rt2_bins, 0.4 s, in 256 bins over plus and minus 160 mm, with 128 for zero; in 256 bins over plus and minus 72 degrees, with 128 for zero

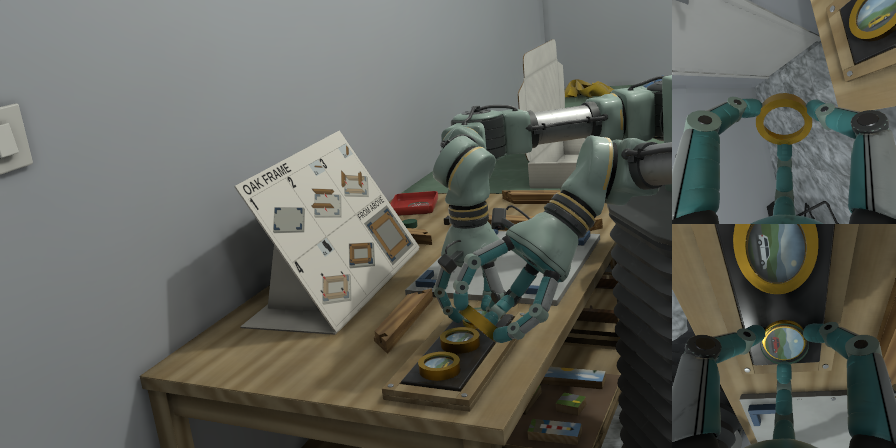R 506 42 29, 0 0 -100, 36 -93 0, 47, tips 0 -31 146, 28 16 146, -27 16 146. L 563 309 139, 75 14 -65, -31 -79 -53, 52, tips 0 34 146, 30 -16 146, -29 -16 146. Base. Camera 801 1250 571, -7 -96 -29, -98 11 -14

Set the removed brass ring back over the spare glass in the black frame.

0 128 128 128 128 128 128 155 128 117 130 140 135 132 117 136 131 128 128 128 128 128 128 188 128 128 128 128 128 128 128 128 128 128 128 128
